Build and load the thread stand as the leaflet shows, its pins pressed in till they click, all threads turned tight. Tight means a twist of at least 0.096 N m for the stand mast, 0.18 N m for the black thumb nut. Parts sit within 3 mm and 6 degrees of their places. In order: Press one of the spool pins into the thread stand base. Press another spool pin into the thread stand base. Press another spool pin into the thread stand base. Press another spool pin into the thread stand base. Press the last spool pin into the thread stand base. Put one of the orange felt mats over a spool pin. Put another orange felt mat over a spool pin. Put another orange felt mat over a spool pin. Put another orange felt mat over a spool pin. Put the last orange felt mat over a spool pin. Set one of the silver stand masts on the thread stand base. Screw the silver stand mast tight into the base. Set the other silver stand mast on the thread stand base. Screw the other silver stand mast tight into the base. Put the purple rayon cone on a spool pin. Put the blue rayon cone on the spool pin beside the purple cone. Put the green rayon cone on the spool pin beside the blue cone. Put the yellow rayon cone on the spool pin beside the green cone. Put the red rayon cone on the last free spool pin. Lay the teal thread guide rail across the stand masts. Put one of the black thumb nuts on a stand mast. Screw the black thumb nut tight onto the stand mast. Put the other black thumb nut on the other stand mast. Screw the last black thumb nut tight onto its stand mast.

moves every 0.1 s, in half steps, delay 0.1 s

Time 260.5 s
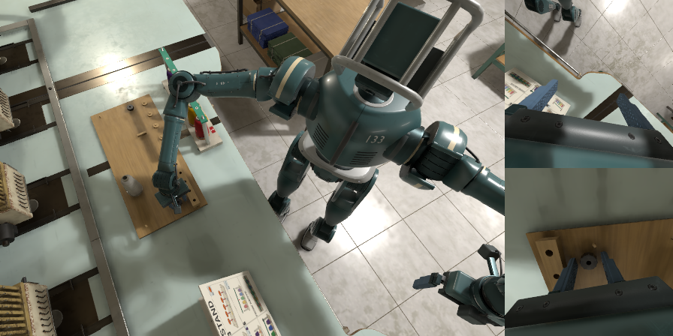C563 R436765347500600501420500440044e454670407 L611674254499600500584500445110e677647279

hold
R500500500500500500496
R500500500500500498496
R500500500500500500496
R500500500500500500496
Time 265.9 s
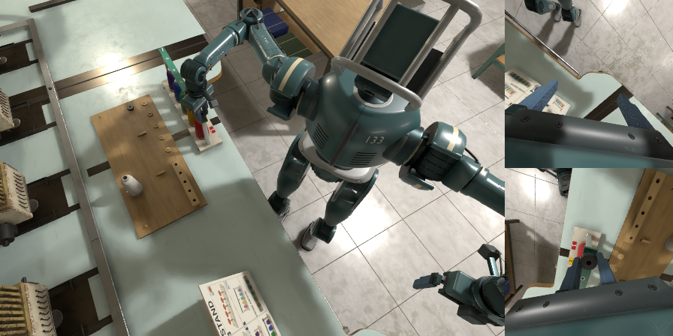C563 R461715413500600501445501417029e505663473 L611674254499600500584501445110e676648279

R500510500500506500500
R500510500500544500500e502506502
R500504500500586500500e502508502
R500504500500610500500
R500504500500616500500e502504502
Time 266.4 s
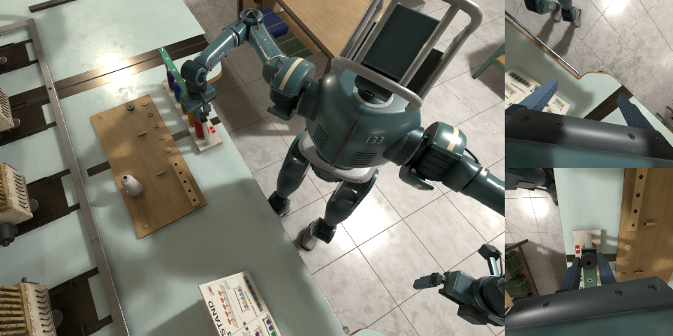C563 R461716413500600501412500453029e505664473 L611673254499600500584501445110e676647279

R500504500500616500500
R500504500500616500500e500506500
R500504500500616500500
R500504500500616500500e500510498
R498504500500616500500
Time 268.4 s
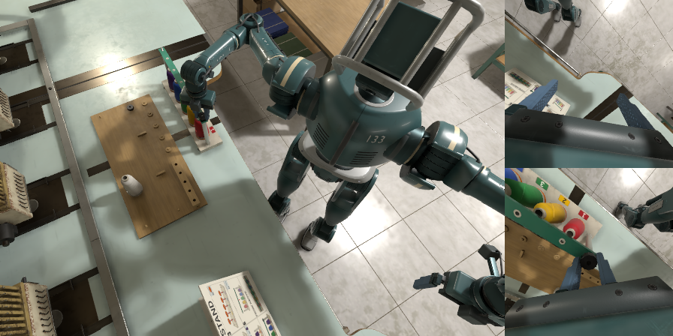C563 R461716413500600500595500468029e505667473 L611674254499600500584501445110e677647279

hold
hold
R500504502500500500510
R500504502500500500509
hold
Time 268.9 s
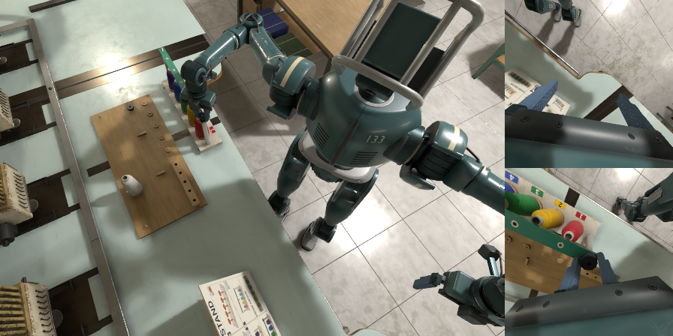C563 R461717413500600500594500465038e506667473 L611674254499600500584500445110e677647279

hold
R500498500500490500500
R500500500500452500500e498504498
R498500500500412500500
R500500500500388500500e498498500
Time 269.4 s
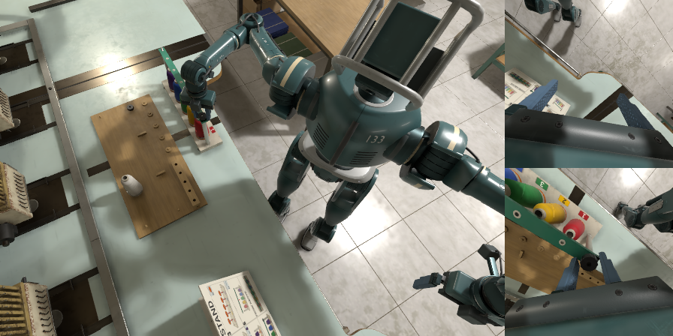C563 R461717413500600500600500496038e506667473 L611674254499600500584500445110e677647279

R500500500500384502500
R500500498500384500500e498498500
R500500500500384500500
R500500500500382500500e498500498
R502500500500382500500
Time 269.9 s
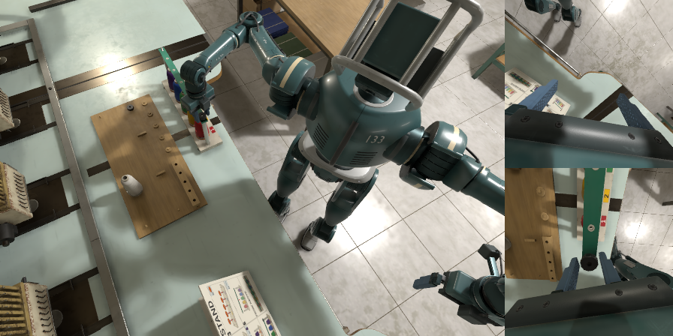C563 R461717413501600500554499584038e505666473 L611674254499600500584500445110e677647279

R500500500500382500500e498496500
R500500500500382500500
R500500500500384500500e500502500
R500500500500384500500
R500502500500382500500e498498498
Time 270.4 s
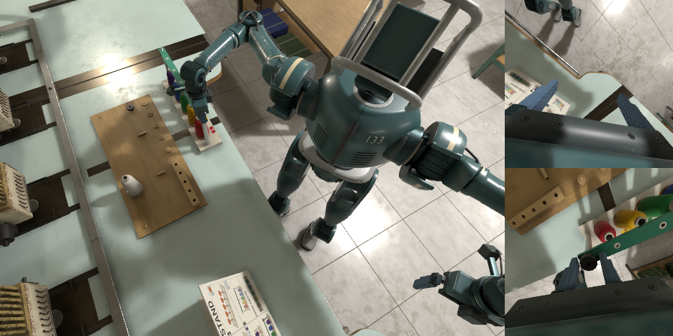C563 R461717413501600501455500589038e505665473 L611673254499600500584501445110e677647279

R500500500500382500500
R500498500500382500500e500498500
R500500500500384500500
R500500500500384500500e502500502
R500500500500382500500
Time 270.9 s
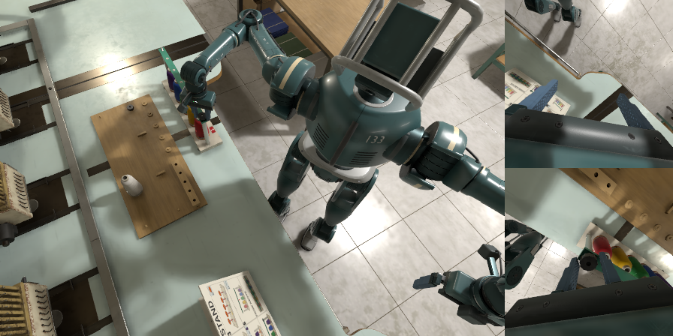C563 R461717413500600501400500506038e505664473 L611674254499600500584500445110e677647279

R500500500500382500500e500502498
R500500500500384500500
R500502500500384500500e500500498
R500502500500384500500
R500500500500382498500e500498502
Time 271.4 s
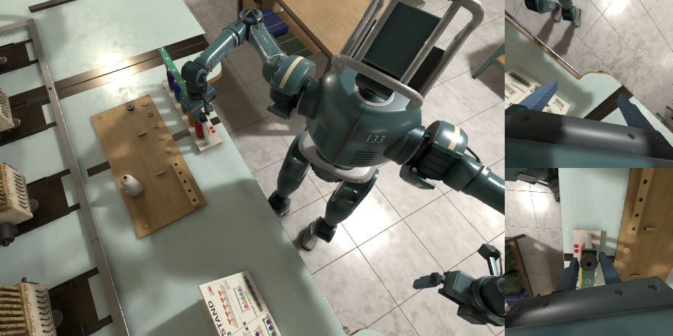C563 R461717413499600501445500417038e505663473 L611674254499600500584500445110e677647279

R500500500500384498500
R500498500500382500500e500504498
R498498500500382500500
R500502500500384500500e498498498
R500502500500392500500
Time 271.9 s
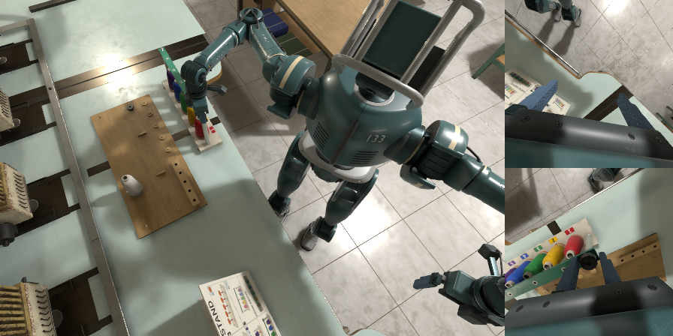C563 R461717413500600501544501410038e505662473 L611674254499600500584500445110e677647279

R500498500500428500500
R500498500500470500500
hold
R500500500500500500493
hold
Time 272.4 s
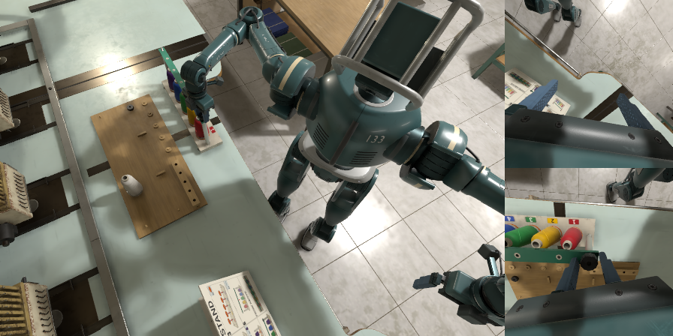C563 R461717413500600500570500429038e505662473 L611674254499600500584501445110e677647279

R500502500500502500493
R500502500500502500493
hold
hold
R500502500500508500493e500506500
R500502500500546500504e502506502
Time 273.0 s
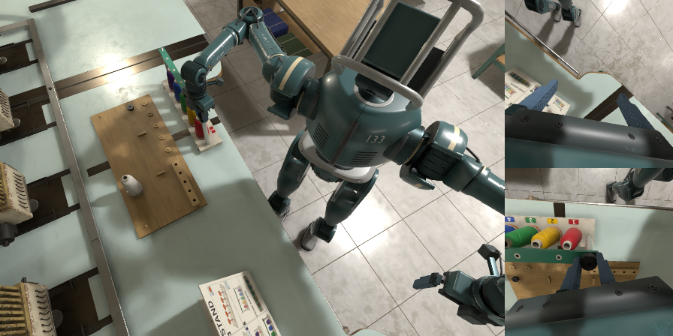C563 R461717413500600501568500427028e505662473 L611674254499600500584501445110e677647279

R500502500500588500500e500506500
R500502500500612500500
R500502500500618500500e502504502
R500502500500618500500
R500502500500618500500e500506500
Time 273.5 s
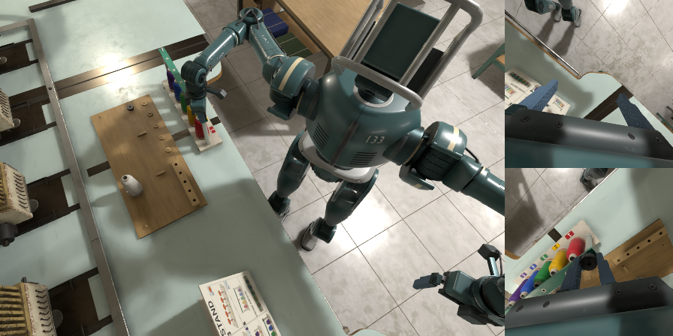C563 R461717413500600501484501401028e505663473 L611674254499600500584501445110e676647279

R500502500500616500500
R500502500500618500500e500508500
R500502500500618500500
R500502500500618500500e500506500
R500502500500618500500
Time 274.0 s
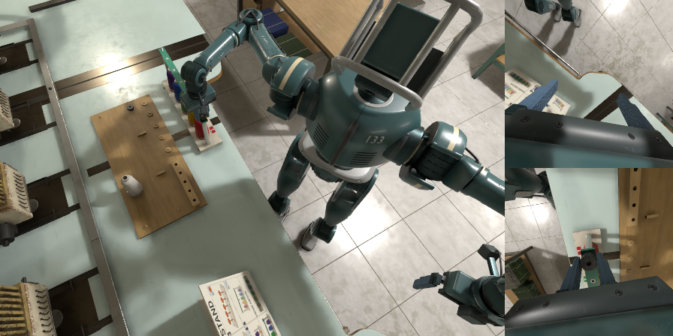C563 R461717413500600501407500464028e505664473 L611674254499600500584501445110e676647279

R500502500500616500500e502506502
R500502500500618500500
R500502500500618500500e500506500
R500502500500618500500e500506500
R500502500500616500500e500510498
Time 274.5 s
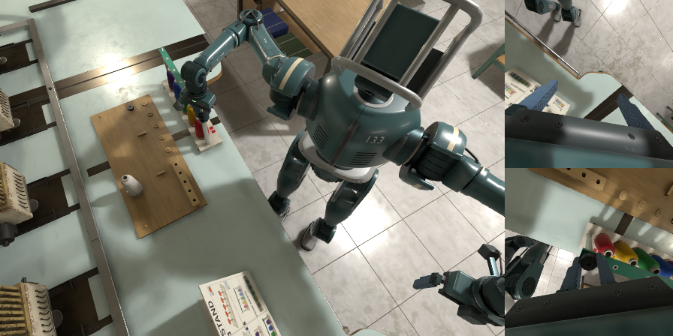C563 R461717413500600501416500554028e505664473 L611674254499600500584501445110e676648279

R498502500500616500500
R498502500500618500500e500504500
R500502500500618500500
R498502500500618500500e500506500
R498502500500616500500
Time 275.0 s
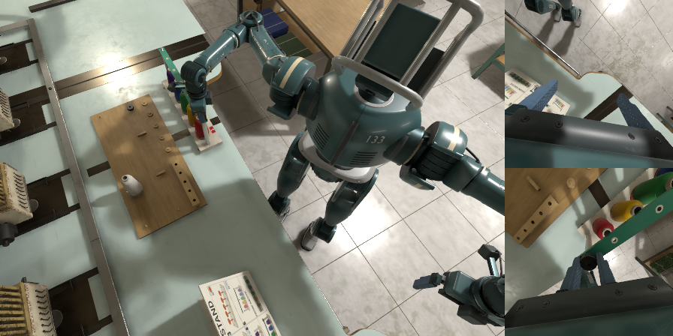C563 R461717413501600501514499599028e505666473 L611674254499600500584501445110e677647279

R498502500500618500500e500506500
R498502500500618500500
R498502500500618500500e502506502
R500502500500618500500e502508500
R498502502500618500500
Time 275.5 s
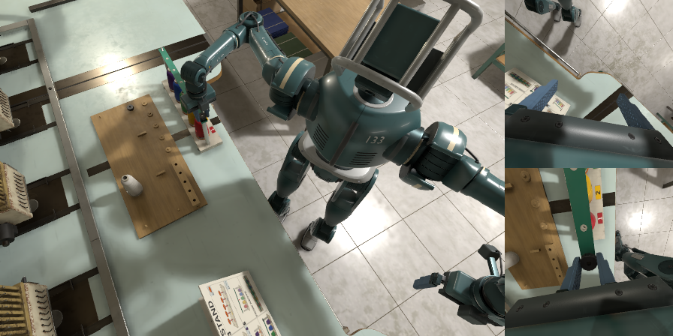C563 R461717413500600500593500537028e505667473 L611674254499600500584501445110e676648279

R498502502500618500500e502506500
R500502502500610500500
R500502500500572500500
hold
hold
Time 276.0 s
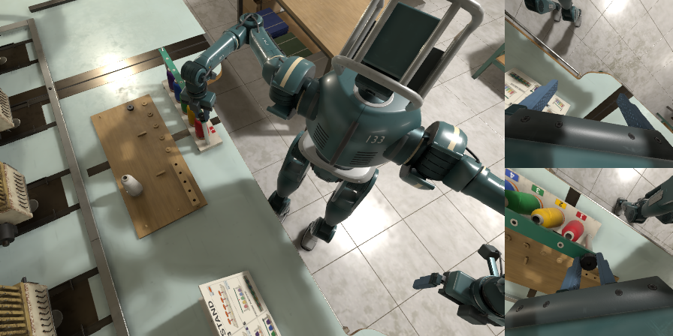C563 R461717413500600500594500465028e505667473 L611674254499600500584501445110e677647279

R498502502500500500500
R498502502500500500510
hold
R500500500
hold
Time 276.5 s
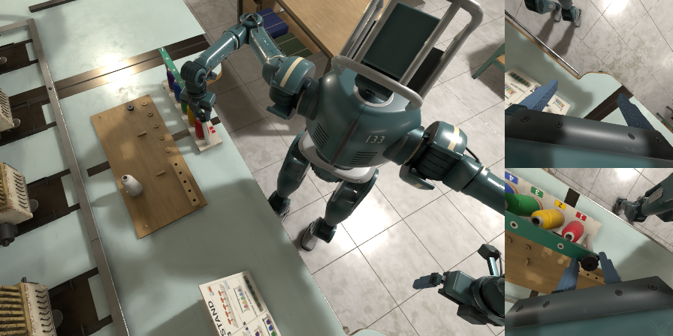C563 R461717413500600500594500465038e505667473 L611674254499600500584500445110e677647279

R500498500500492500500
R500500500500454500500e500504500
R500500500500410500500
R500500500500388500500e500502500
R500500500500384500500
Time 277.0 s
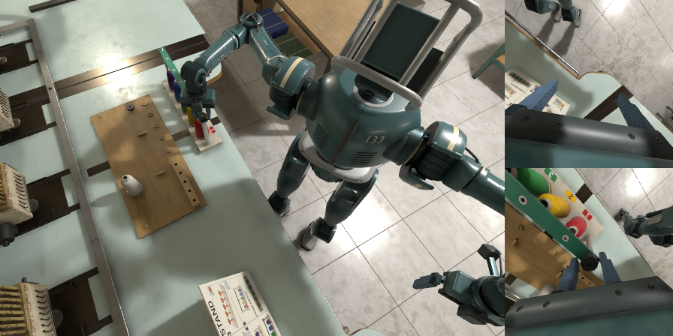C563 R461717413500600500599500516038e505667473 L611673254499600500584501445110e677647279

R500500500500382500500e500500500
R500500500500382500500
R500500500500382500500e500494502
R500500500500382500500
R500500500500382500500e500502500
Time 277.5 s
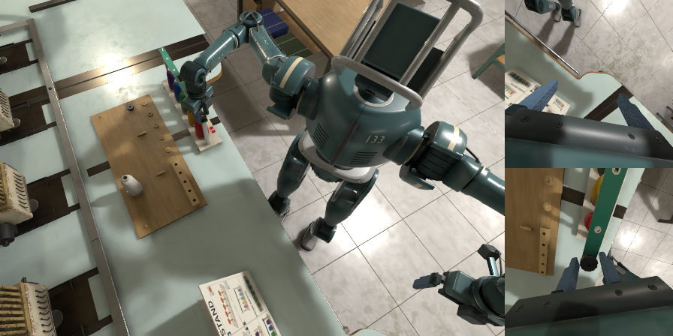C563 R461717413501600501535499594038e505666473 L611674254499600500584500445110e676648279

R500500500500384500500
R500502500500384500500e500500500
R500500500500382500500
R500500500500382500500e500498500
R500500500500382500500
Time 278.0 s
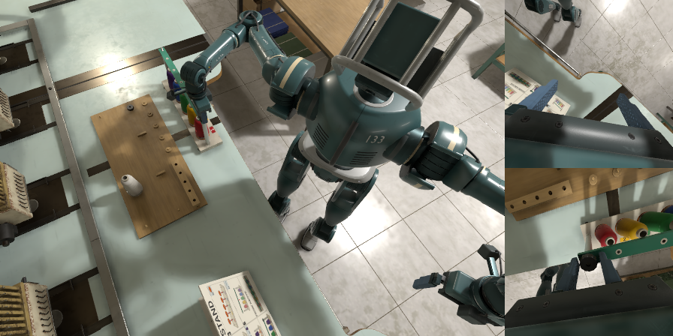C563 R461717413500600501446499584038e505665473 L611674254499600500584501445110e677647279

R500500500500382500500e500498500
R500500500500384500500
R500500498500384500500e498500498
R500500500500384500500
R500500500500382500500e500500498
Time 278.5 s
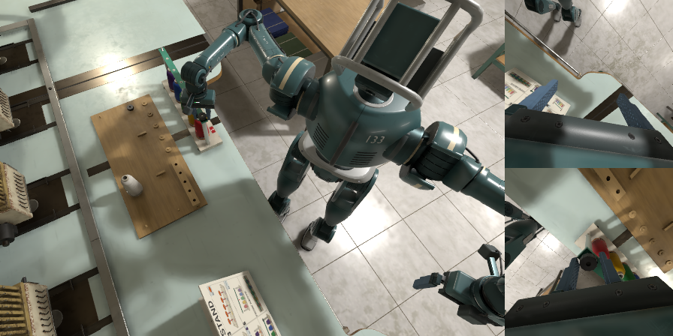C563 R461717413500600501401500485038e505664473 L611673254499600500584501445110e677647279

R500500500500382500500
R500500500500382500500e502500502
R500500502500384498500
R500500500500382498500e498502498
R500498500500382500500
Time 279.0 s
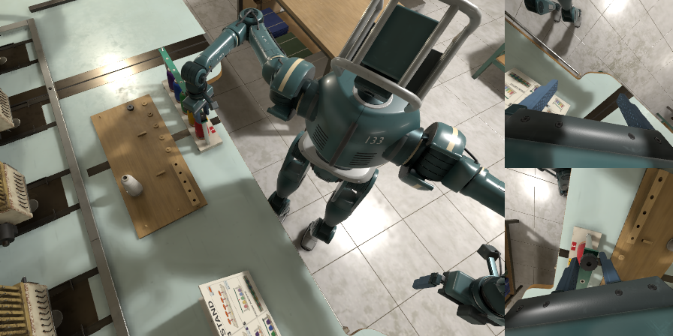C563 R461717413500600501454501411038e505663473 L611674254499600500584501445110e676648279

R500502500500382502500e500498498
R502502500500384500500
R500500498500384500500e498500498
R500498500500392500500
R500500500500428500500
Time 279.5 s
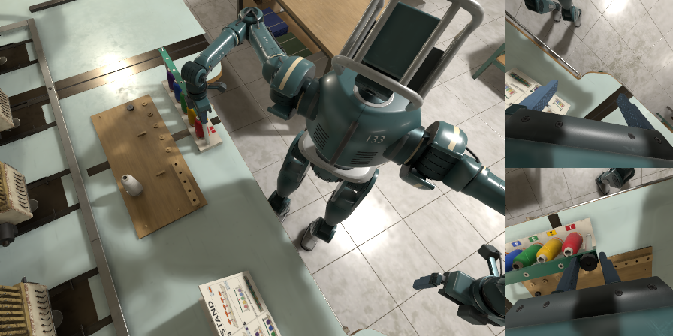C563 R461717413500600500560500420038e506662473 L611673254499600500584500445110e677647279

R500500500500470500500
hold
R500500500500500500493
hold
hold
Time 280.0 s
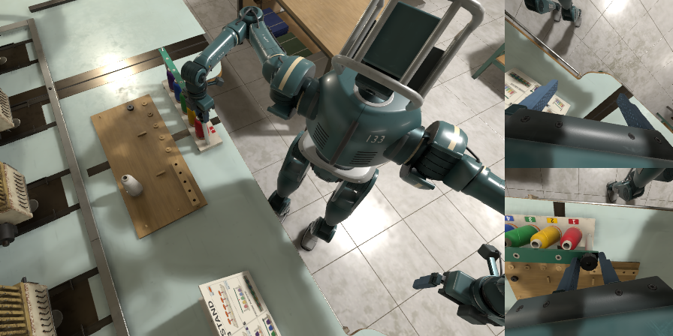C563 R461717413500600500570500429031e505662473 L611674254499600500584500445110e677647279

R500500500500502500493
Re500508500
hold
R500500502500506500500
R500500502500546500493
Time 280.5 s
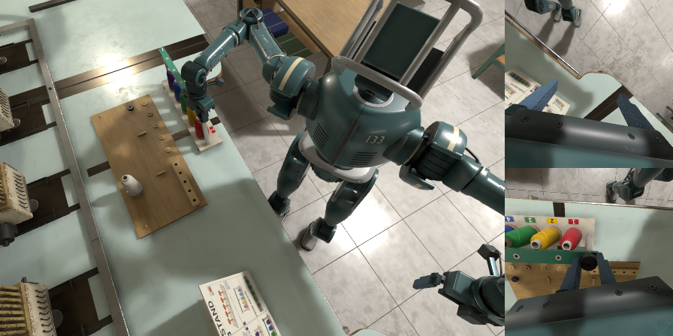C563 R461717413500600500569500428029e506663473 L611674254499600500584501445110e677647279

R500500500500590500504e498500498
R500500500500612500500e498506498
R500500500500616500500
R500500500500616500500e498506498
R500500500500618500500
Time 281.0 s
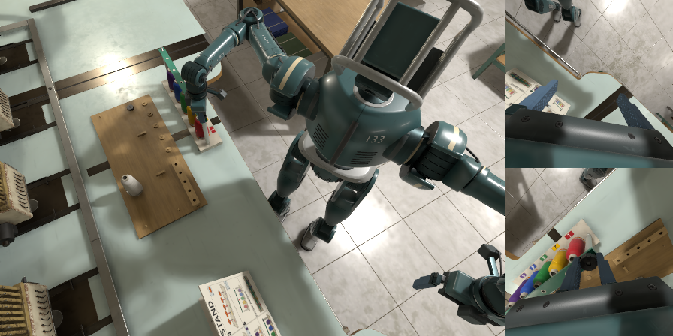C563 R461717413500600501484501401029e505663473 L611674254499600500584501445110e677647279

R500500500500618500500e498506498
R500500500500616500500
R500500500500616500500e498506498
R500500500500618500500
R500500500500618500500e500506500
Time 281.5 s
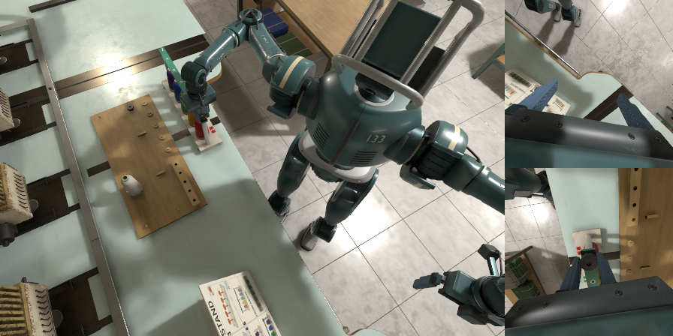C563 R461717413500600501407500464029e505664473 L611674254499600500584500445110e677647279

R500500500500618500500
R500500500500618500500e500508500
R500500500500618500500
R500500500500618500500e500508500
R500500500500616500500
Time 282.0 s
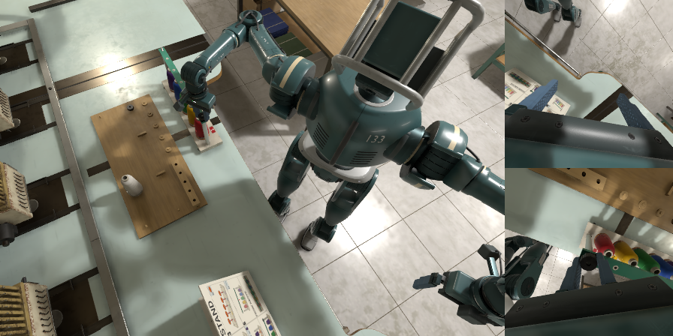C563 R461717413501600501416500554029e505665473 L611674254499600500584501445110e677647279

R500500500500618500500e500504500
R498500500500618500500
R498500500500618500500e502506502
R498500500500618502500
R498500500500618502500e502508500
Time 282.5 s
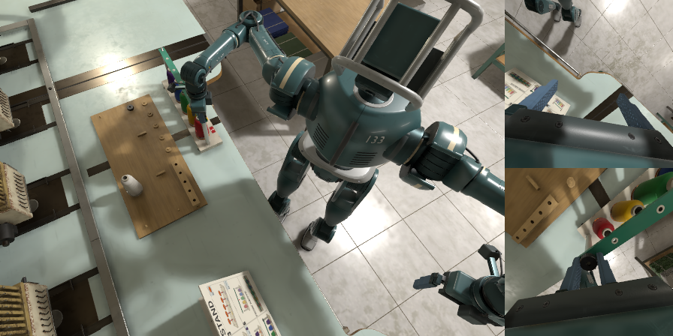C563 R461717413501600501504499600029e505665473 L611674254499600500584501445110e676647279

R498500500500618500500
R498500500500616500500e502506502
R498500500500618500500e500506500
R498500502500618500500e504510502
R498500502500618500500
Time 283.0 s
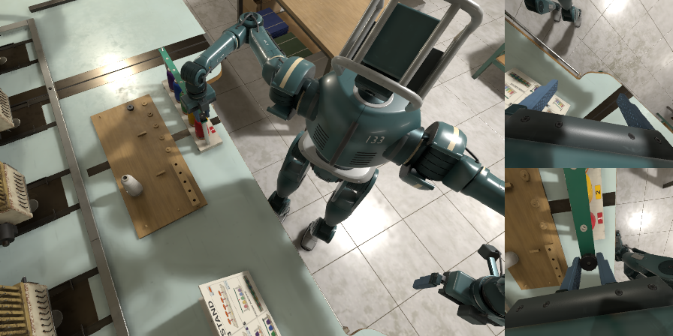C563 R461717413501600500593499537029e505667473 L611674254499600500584501445110e676647279

R498500502500618500500e502506500
R500500502500610500500
R500500502500572500500
hold
hold
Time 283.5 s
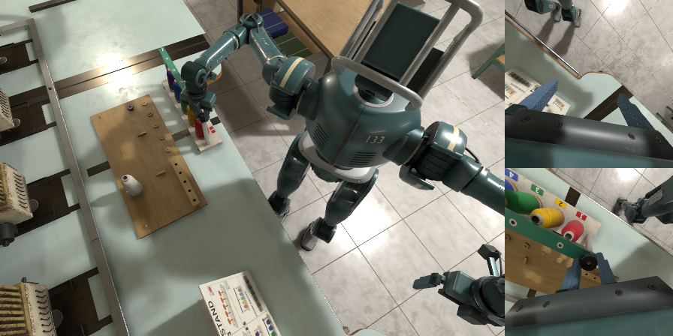C563 R461717413500600500594500465029e506667473 L611674254499600500584501445110e677647279

hold
R500500502500500500510
R500500502500500500509
hold
hold
R500500498500474500500e498506498
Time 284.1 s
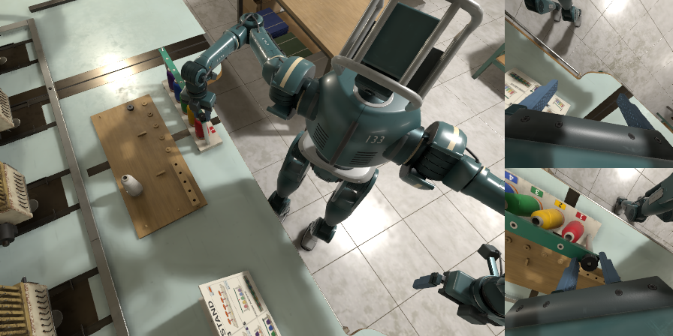C563 R461717414500600500594500465038e506667473 L611674254499600500584500445110e677647279

R500500498500430500500
R500500500500396500500e498500498
R500500500500384500500
R500500500500384500500e500494502
R500500500500382500500e498494500
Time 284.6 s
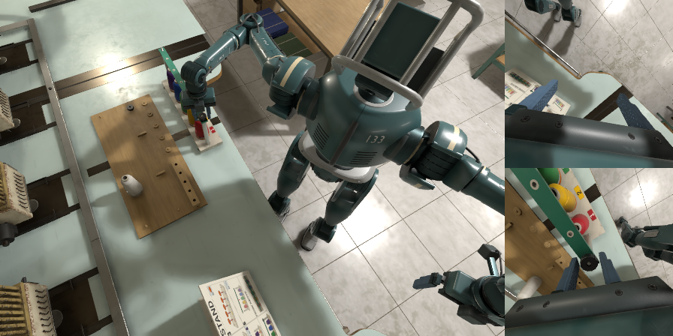C563 R461717413500600500593500537038e505667473 L611674254499600500584500445110e677647279

R500500500500384500500
R500500500500382500500e500500500
R500500500500382500500
R500500500500382500500e500500500
R500500500500384500500
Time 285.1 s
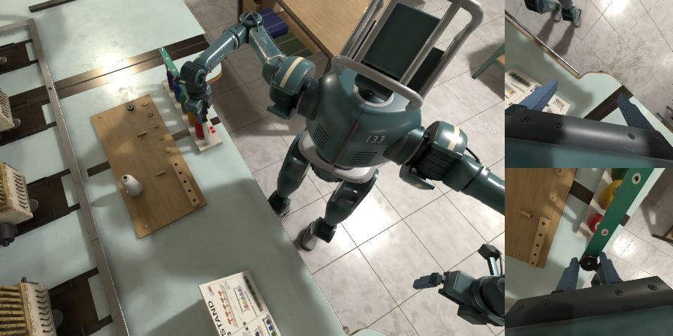C563 R461717413501600500526499597038e505666473 L611673254499600500584500445110e677647279

R500500500500384500500e500494502
R500500500500382500500e500494502
R500500500500382500500e500500500
R500500500500382500500
R500502500500382500500e502496502
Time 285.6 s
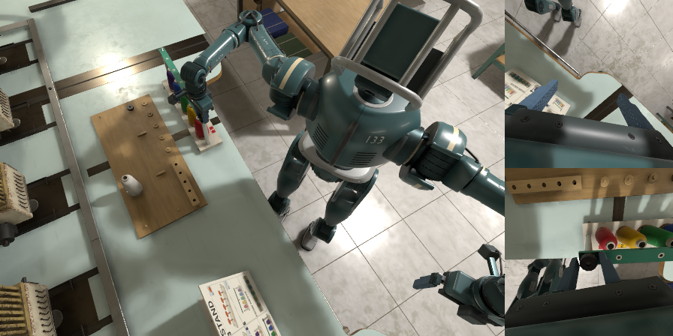C563 R461717413501600501422500563038e505664473 L611673254499600500584501445110e677647279

R500500500500384500500
R500500500500384500500e502502500
R500500500500384500500
R500500500500384500500e502498502
R500500500500382498500
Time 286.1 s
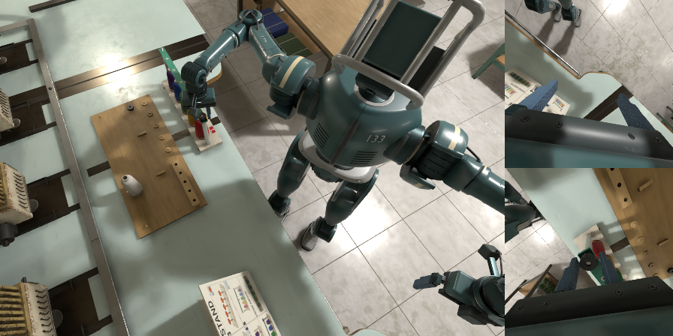C563 R461717413500600501403500475038e505664473 L611673254499600500584500445110e677647279

R500500500500382498500e498502498
R500500500500382500500
R500502500500384500500e502500502
R500500500500384500500
R500500498500382500500e500498500
